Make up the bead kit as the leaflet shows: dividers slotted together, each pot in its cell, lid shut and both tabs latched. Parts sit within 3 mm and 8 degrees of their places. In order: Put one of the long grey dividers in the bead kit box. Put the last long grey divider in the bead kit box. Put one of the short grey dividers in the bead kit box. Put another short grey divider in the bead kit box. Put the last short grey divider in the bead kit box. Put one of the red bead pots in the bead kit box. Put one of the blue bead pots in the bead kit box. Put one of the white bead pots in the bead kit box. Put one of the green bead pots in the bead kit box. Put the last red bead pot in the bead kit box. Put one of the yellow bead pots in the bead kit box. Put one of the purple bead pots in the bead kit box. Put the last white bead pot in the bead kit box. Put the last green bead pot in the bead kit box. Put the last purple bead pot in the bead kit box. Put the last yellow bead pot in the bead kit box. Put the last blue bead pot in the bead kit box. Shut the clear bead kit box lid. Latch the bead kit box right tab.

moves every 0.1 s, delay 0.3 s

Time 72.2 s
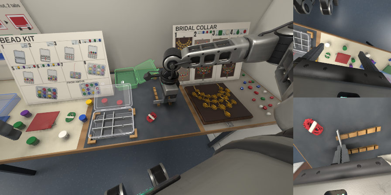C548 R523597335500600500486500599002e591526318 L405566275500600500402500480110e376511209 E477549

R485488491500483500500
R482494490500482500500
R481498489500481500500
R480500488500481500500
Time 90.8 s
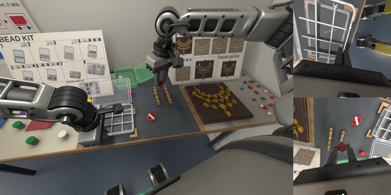C548 R515574338500600500418500443026e585518321 L463598291505599509513509401002e400510266 E477549

R500500500 L499505501493500504500
L500506501495500505500
hold
L500505500
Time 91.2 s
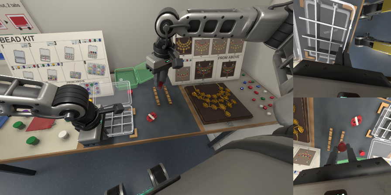C548 R515575338500600500418500443026e585518321 L463599291504600502513501401002e401510267 E477549

hold
hold
hold
hold
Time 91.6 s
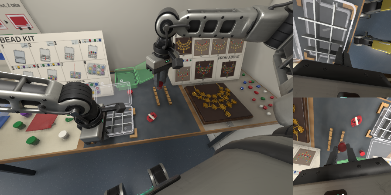C548 R515575338500600500418500443026e585518321 L463600291502600501513500401002e402510268 E477549

L500499500499499504500
L500492500499499505500
L497481500500499504500
L493473499500498501500
L481481497500496500500
L471493496500493500500
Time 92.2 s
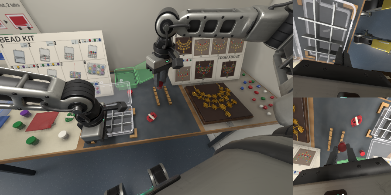C548 R515575338500600500418500443026e585518321 L462595291498600500514500401002e404507268 E477549

L466499495500492500500
L465500496500492500500e479497474
L465500495500491500500
L465499495500491500500
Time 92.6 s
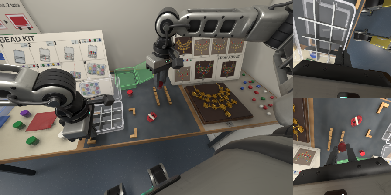C548 R515575338500600500418500443026e585518321 L451590290498600499523500403002e395505259 E477549

L465499496500492501500
L466500496500492501500
L473500496500494500500
L481500497501496500500
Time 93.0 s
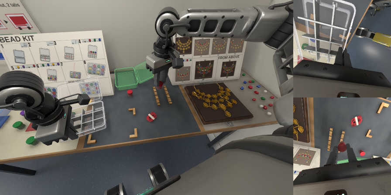C548 R515575338500600500418500443026e585518321 L438590288498600499534499406002e388505249 E477549

L491500499501497501500
hold
hold
R488514497500499500500
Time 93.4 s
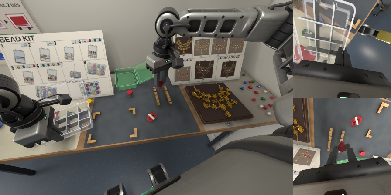C548 R515575338500600500418500443026e585518321 L427590286498600499542500409002e382507239 E477549

R475529495499498500500
R468537494499497500500 L499500501
R468537493500497501500
R474531494
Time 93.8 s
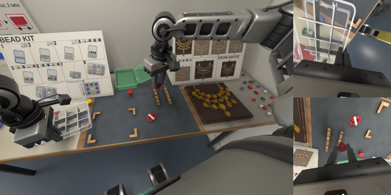C548 R511579337500600500418500442026e583518322 L427590286498600499542500409002e382507239 E477549

R482522496500499501500e482507505
R490511498 Le501497500
hold
hold
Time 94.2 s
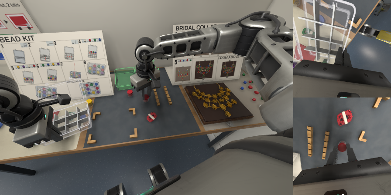C548 R499593335500600499420500440026e570525327 L427590286498600499542500409002e382507239 E477549

hold
hold
hold
hold
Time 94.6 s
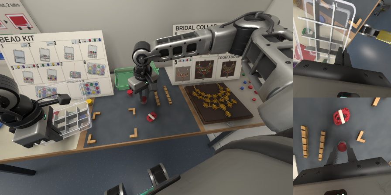C548 R498595334500600499420499439026e568525328 L427590286498600499542500409002e382506239 E477549

R500503500501499499500
R499506500
R499507500
R500506500
R500504500
R500502500500500500514
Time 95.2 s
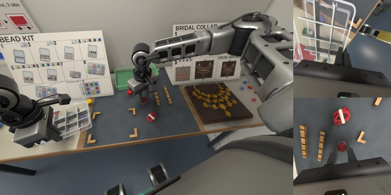C548 R497597334501600500421501439026e567525328 L427590286498600499542500409002e382506239 E477549

hold
hold
hold
hold
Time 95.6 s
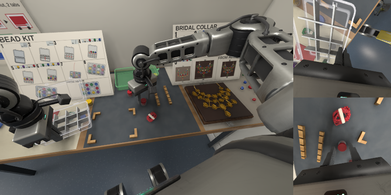C548 R497598334501600500421501439040e567526328 L427590286498600499542500409002e382506239 E477549

hold
R500489500
R498480501
R487483510
R474490521500500500505
R466493527
R465493528
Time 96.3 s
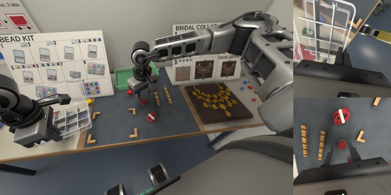C548 R497594334500600500421501439040e567524328 L427590286498600499542500409002e382506239 E477549

R471494523
R480496516
R490498508
hold
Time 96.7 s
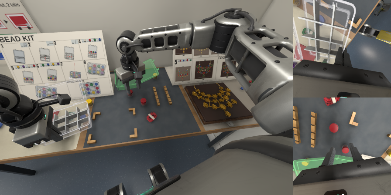C548 R484590345501600500421500439045e553524330 L427590286498600499542500409002e382506239 E477549

hold
hold
hold
hold
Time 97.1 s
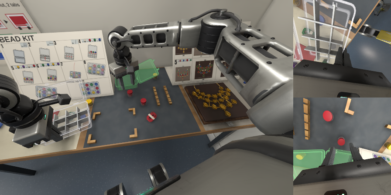C548 R478589349501600500421500439045e547524330 L427590286498600499542500409002e382506239 E477549

hold
R502507500
R504516500500501501500
R503521499
R501520499500500500500
R500514500
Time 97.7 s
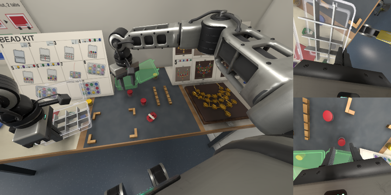C548 R479591350500600500421500439045e547525330 L427590286498600499542500409002e382506240 E477549

R500507500
R500502500
hold
R500500500500500500476
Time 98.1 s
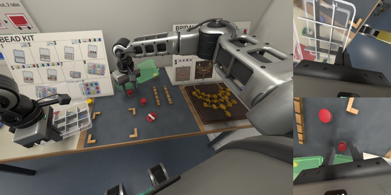C548 R480598349500600500421500439045e547529330 L427590286498600499542500409002e382506239 E477549

hold
hold
hold
hold
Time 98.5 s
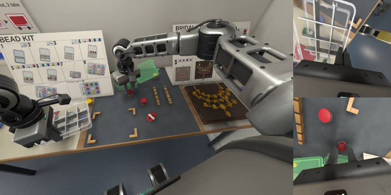C548 R479599349500600500421500439026e547529330 L427590286498600499542500409002e382506239 E477549

hold
R500490500
R502480499
R512479492500503500500
R524485484500507500500 L503499500500501500500
R532486479500509500500 L514499502500503500500
R537484475500510500500 L526500504500506500500
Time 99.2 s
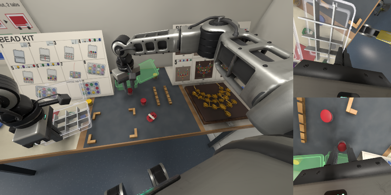C548 R480594349500600500421500439026e548527330 L427590286498600499542500409002e382506239 E477549

R539483474499511500500e541488492 L533500504500508500500
R539483474499511500500e540487489 L535499505501509500500
R538484474499510499500 L536500505500509501500
R535486476499509499500 L537500505500509502500
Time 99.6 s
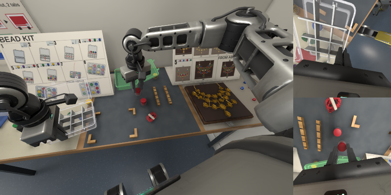C548 R493587340500600501414500449026e564523329 L433590287498600499538500407002e385505244 E477549

R526489482499507500500 L536499506500509502500
R517493489500505500500 L534500506500508503500
R508497495 L529505505500507503500
R502499498 L523511504500505502500
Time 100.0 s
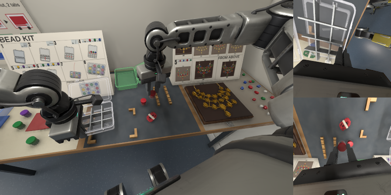C548 R509580329500600501407500463026e581518323 L449590289496600499525500403002e394504258 E477549

L512515502e514506513
L503516500500501500500e507506507
L500510500
hold
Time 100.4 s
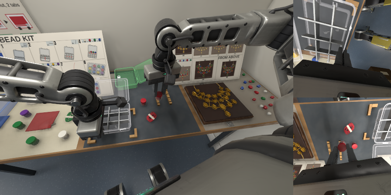C548 R513578326500600501405500467026e585518321 L462594291491600498514500401002e407506271 E477549

hold
hold
hold
L501500500
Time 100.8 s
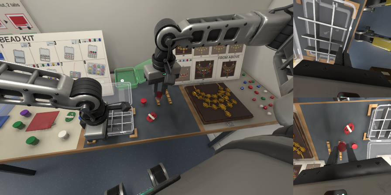C548 R513578326500600501405500467026e585518321 L462597291491600498514500401002e408507271 E477549

L501501500
L501503501
L500504500501500499500
L500504500501500498500
L499504500501500498500
L499504500501500498500
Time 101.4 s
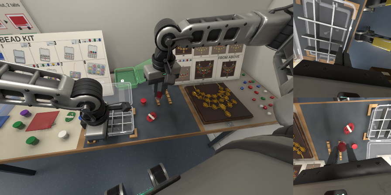C548 R513578326500600501405500467026e585518321 L463598292491600498514500401002e408508272 E477549

L500504500
L500503500
hold
L500501500
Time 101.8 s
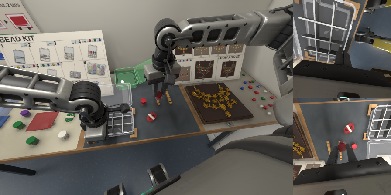C548 R513578326500600501405500467026e585518321 L463600291494600500514500401002e407509271 E477549

hold
hold
L500500500
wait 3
L500500500500500500522
hold
hold
